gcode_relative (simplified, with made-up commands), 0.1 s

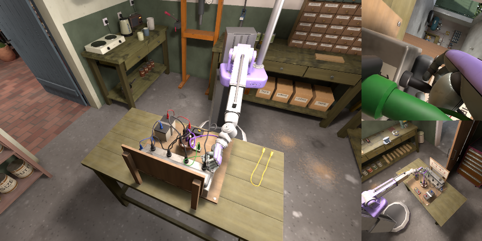R 834 -252 979, 28 -86 -42, 94 33 -3, 8, tips 17 29 104, 18 68 105, 6 35 84, -9 30 77, -17 32 66. Base. Camera 1270 -298 1762, -69 -9 -72, -11 99 -2

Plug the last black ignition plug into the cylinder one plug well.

G91 G1 X0.0 Y0.0 Z0.0 A0.0 B0.0 C0.0 S11.0
M100 (little) -0.1 1.3 2.6
